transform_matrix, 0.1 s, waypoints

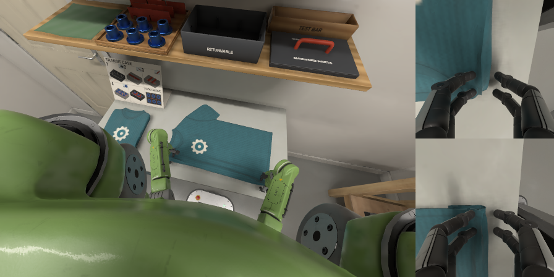R 293 -270 27, -9 0 -100, -100 0 9, 32, tips 18 -24 147, 18 24 147, -18 23 147, -18 -24 147. L 295 329 27, -9 0 -100, -100 1 9, 32, tips 18 24 147, 18 -24 147, -18 -23 147, -18 23 147. Base. Camera 91 17 871, 43 12 -90, 27 -96 0
right matrix: 0.001 -0.996 -0.090 0.293 -1.000 -0.001 0.000 -0.270 0.000 0.090 -0.996 0.027; gripper: 0.032; thumb: 0.018 -0.024 0.147; index: 0.018 0.024 0.147; middle: -0.018 0.023 0.147; ring: -0.018 -0.024 0.147
left matrix: -0.005 -0.996 -0.087 0.295 -1.000 0.006 -0.004 0.329 0.005 0.087 -0.996 0.027; gripper: 0.032; thumb: 0.018 0.024 0.147; index: 0.018 -0.024 0.147; middle: -0.018 -0.023 0.147; ring: -0.018 0.023 0.147
base: 0.000 0.000 0.000

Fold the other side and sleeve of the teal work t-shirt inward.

right matrix: 0.001 -0.995 -0.101 0.289 -1.000 -0.001 0.001 -0.269 -0.001 0.101 -0.995 0.028; gripper: 0.044; thumb: 0.018 -0.030 0.147; index: 0.018 0.031 0.147; middle: -0.018 0.030 0.147; ring: -0.018 -0.030 0.147
left matrix: -0.005 -0.995 -0.099 0.291 -1.000 0.005 -0.001 0.329 0.001 0.099 -0.995 0.029; gripper: 0.041; thumb: 0.018 0.030 0.147; index: 0.018 -0.029 0.147; middle: -0.018 -0.030 0.147; ring: -0.018 0.030 0.147
base: -0.001 0.000 0.000
